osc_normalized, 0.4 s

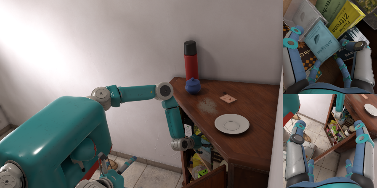R 369 -61 504, -12 81 -57, 91 -13 -38, 126, tips 0 -73 123, 72 0 123, 0 72 123, -72 0 123. L 457 571 150, 38 80 -46, -90 43 0, 65, tips 0 38 123, 75 0 119, 0 -40 123, -32 0 122. Camera 792 -509 1153, -47 73 -50, 87 46 -16

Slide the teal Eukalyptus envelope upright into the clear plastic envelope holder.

[0.000, 0.000, 0.000, 0.000, 0.000, 0.000, -1.00, 0.000, 0.000, 0.000, 0.000, 0.000, 0.000, 0.000, 0.000, 0.000, 0.000, 0.000, 0.000, -0.002, 0.001, -0.033, 0.000, 0.000, 0.000, 0.20, 0.000, 0.000, 0.000, 0.000, 0.000, 0.000, 0.000, 0.000, 0.000, 0.000, 0.000, 0.000]
